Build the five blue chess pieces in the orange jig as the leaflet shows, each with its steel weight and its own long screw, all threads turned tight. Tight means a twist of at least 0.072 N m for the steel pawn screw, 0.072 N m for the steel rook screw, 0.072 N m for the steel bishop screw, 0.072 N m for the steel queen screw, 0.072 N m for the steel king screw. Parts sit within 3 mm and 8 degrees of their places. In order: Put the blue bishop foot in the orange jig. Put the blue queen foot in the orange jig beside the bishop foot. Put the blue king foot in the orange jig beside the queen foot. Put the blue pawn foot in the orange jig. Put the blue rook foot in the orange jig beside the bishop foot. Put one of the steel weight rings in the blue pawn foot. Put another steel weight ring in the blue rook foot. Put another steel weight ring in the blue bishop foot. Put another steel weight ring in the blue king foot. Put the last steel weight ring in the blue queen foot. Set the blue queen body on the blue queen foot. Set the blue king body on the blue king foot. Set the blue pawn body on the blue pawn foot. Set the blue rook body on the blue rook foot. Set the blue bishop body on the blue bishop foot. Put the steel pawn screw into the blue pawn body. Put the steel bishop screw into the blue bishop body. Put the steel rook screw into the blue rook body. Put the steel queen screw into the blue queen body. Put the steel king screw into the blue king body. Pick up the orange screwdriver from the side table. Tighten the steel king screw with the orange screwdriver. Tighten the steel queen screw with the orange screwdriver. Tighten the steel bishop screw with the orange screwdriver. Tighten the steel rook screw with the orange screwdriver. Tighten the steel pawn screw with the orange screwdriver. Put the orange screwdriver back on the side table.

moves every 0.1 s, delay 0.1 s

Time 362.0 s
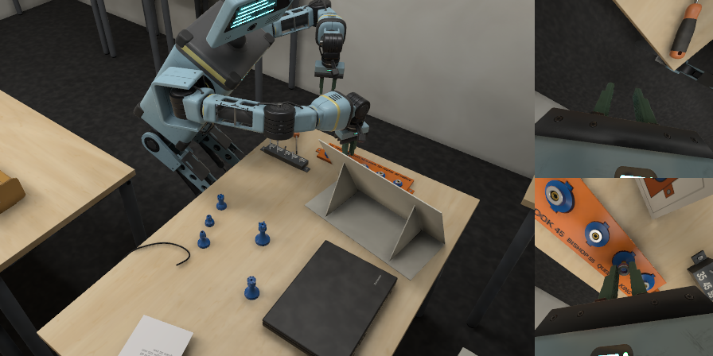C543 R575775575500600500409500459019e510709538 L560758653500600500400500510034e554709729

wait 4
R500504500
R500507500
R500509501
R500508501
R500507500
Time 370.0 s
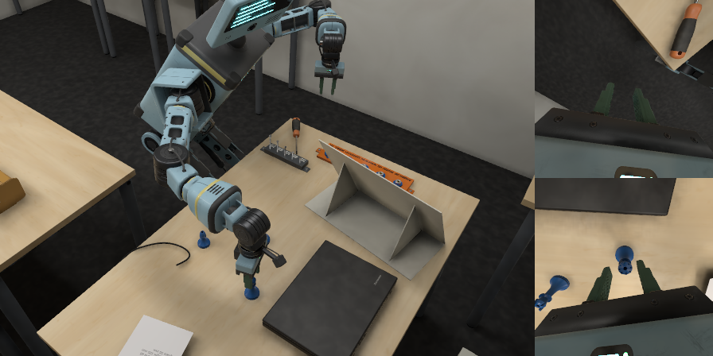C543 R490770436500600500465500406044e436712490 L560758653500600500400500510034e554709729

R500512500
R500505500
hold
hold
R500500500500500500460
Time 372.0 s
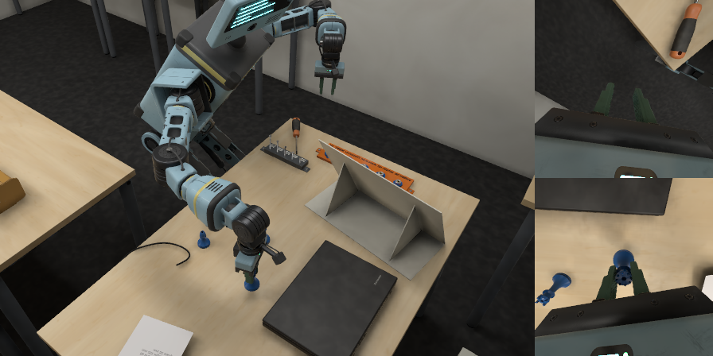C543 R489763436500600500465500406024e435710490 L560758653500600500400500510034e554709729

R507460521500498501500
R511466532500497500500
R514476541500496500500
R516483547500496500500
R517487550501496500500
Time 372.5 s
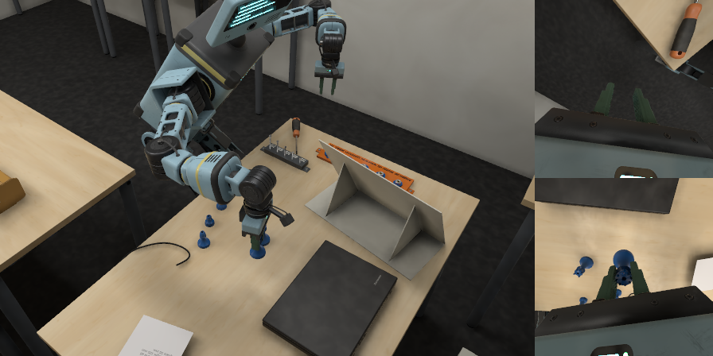C543 R495743450500600499470499405024e432705491 L560758653500600500400500510034e554708729

R518487551501495500500
R518488551501495500500e505493501
R518488551501495500500e508492501
R518488552501495500500e512492501
R518488551501496500500e513489502
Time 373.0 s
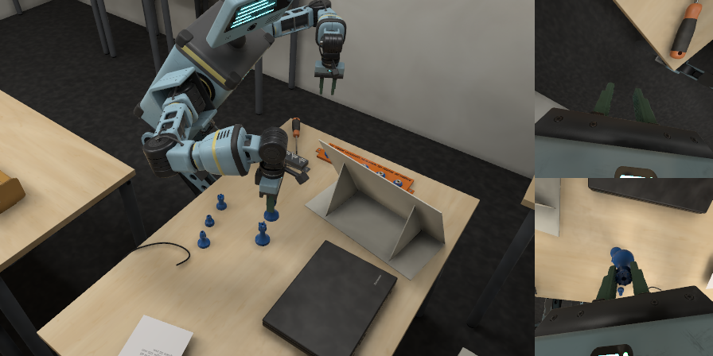C543 R504736478500600499478499402024e433703491 L560758653500600500400500510034e554709729

R518488551501496500500
R518488551501495500500
R518488551501495500500
R517488551501495500500
R518488551500495500500
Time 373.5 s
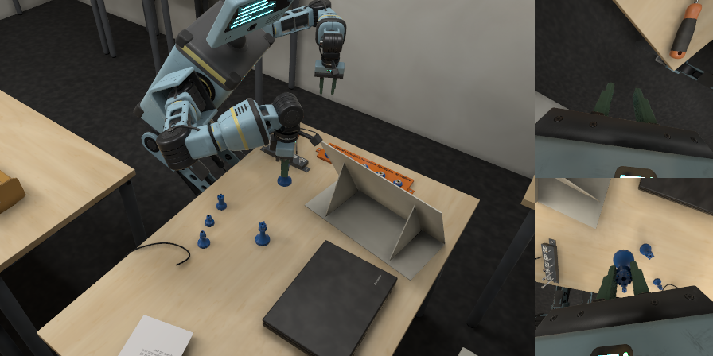C543 R514729506500600500487500401024e443697493 L560758653500600500400500510034e554709729

R518489550500496500500e530482511
R520491550501495500500e531482513
R523494549501495500500e536485516
R527500547500495500500e539487519
R531505544500495500500
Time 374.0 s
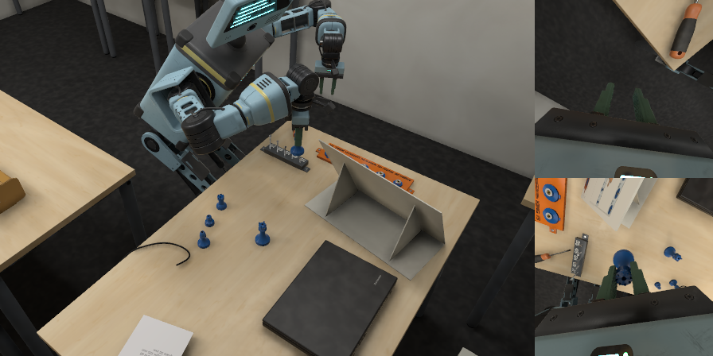C543 R525723534499600500496500400024e461688499 L560758653500600500400500510034e554709729

R535511540501495500500
R538517536501495499500
R539520532501495499500
R540523529500495499500
R541524528500495499500
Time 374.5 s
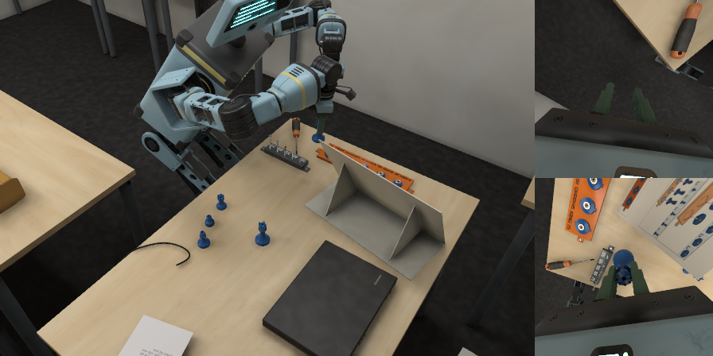C543 R545730555499600500506500400024e484687513 L560758653500600500400500510034e554709729

R541525527500495500500e534508533
R540526527500496500500e532510535
R538527525500496499500
R532532520500496499500
R524537515500497499500
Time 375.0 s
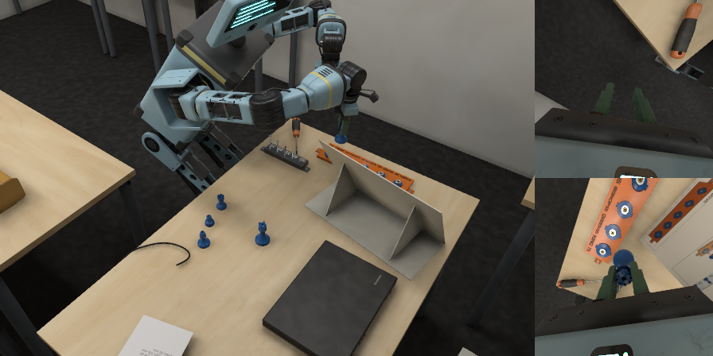C543 R567744570499600500514500401024e503693531 L560758653500600500400500510034e554709729

R515540509500498499500
R508538504
R503528501
R501517500
R500508500
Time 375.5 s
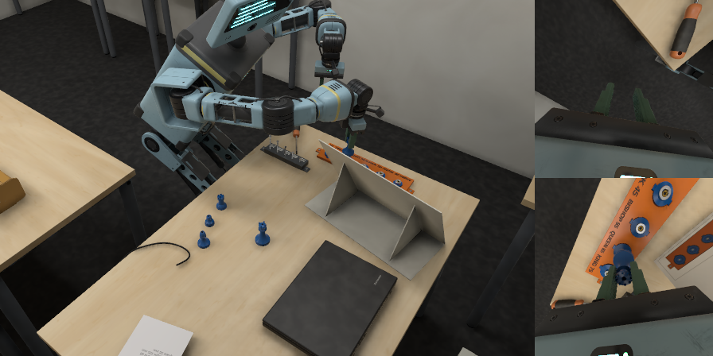C543 R575763575499600500517500401024e509704538 L560758653500600500400500510034e554709729

hold
hold
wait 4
R500504501
R501508502
R501510502
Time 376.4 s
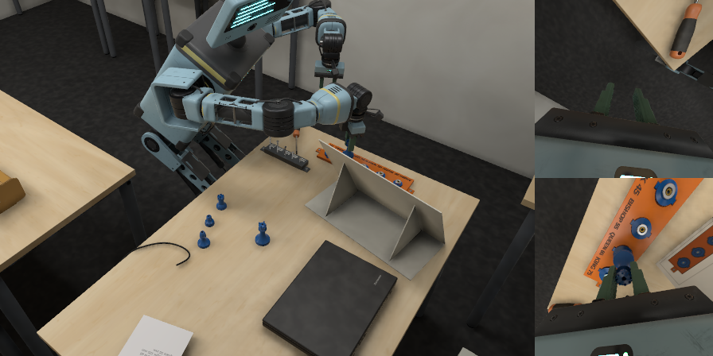C543 R575766575500600500517500401024e509706538 L560758653500600500400500510034e554709729

R500509500
R500508499
R500507500
R500507500
R500505500
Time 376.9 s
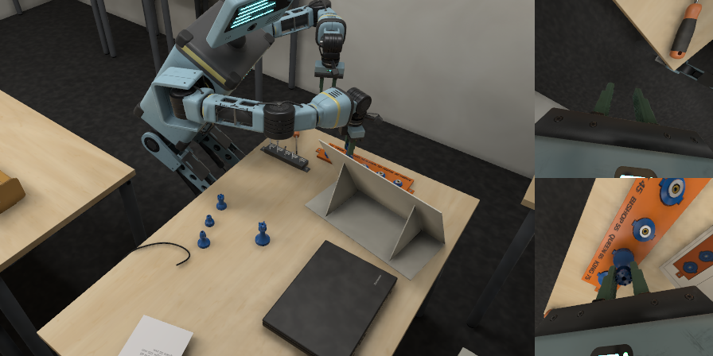C543 R575771576500600499517499401024e509708539 L560758653500600500400500510034e554709729

R500503500
hold
hold
R500501500501500500515
hold
hold
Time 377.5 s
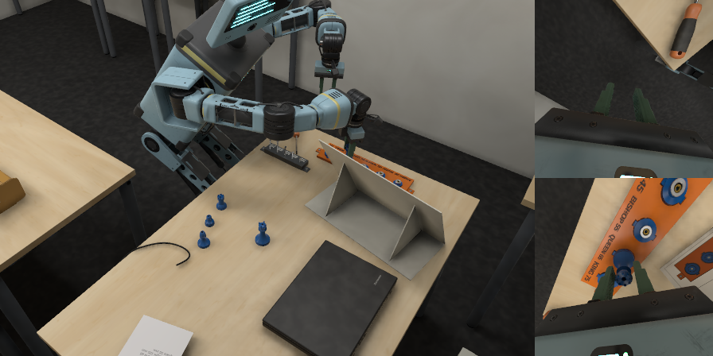C543 R575772575500600500517500401038e509709538 L560758653500600500400500510034e554709729

hold
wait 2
R500492500
R500483500
R500473500
R500468500
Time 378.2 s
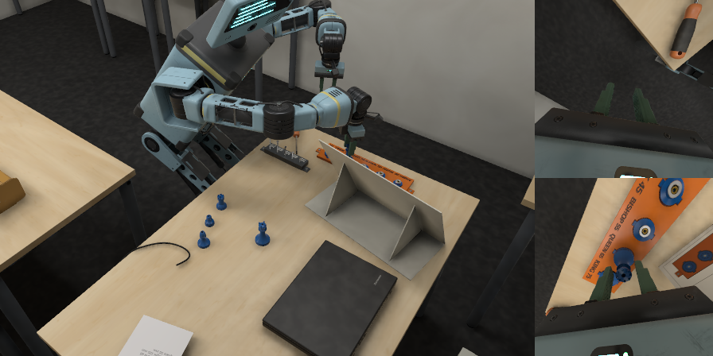C543 R575768576500600500517500401039e509707538 L560758653500600500400500510034e554709729

R500474500
R500484500
R500493500
R500497500499500500500
hold
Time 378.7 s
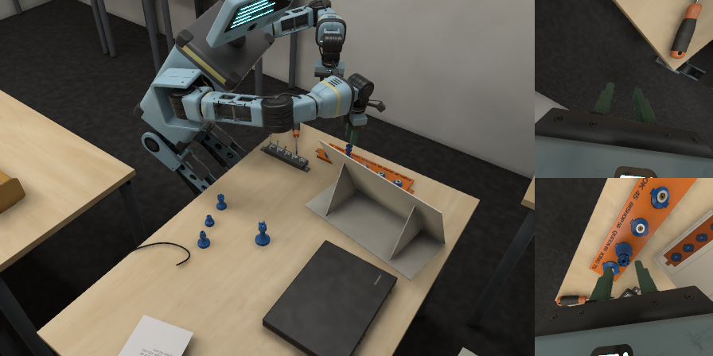C543 R575757576500600500517500401039e509702538 L560758653500600500400500510034e554709729

hold
B500500499
B498504493
B494512481
R500500501 B490520468
